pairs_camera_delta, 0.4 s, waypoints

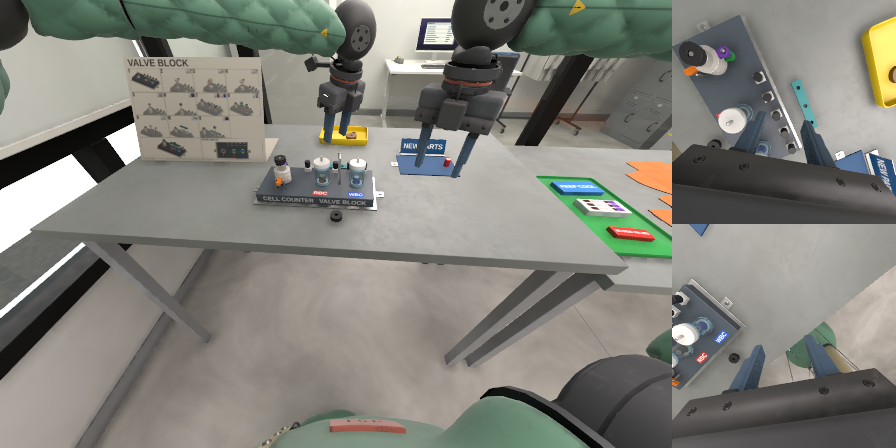R 187 -109 411, 0 72 69, 82 39 -41, 56. L -1 -235 583, -16 60 78, 66 -53 54, 49. Camera 1229, 0 -72 -69

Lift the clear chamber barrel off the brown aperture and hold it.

R: position x=+0 y=+0 z=+0 | L: position x=-23 y=+41 z=-61 rotation rx=+8.1 ry=+17.9 rz=+25.4
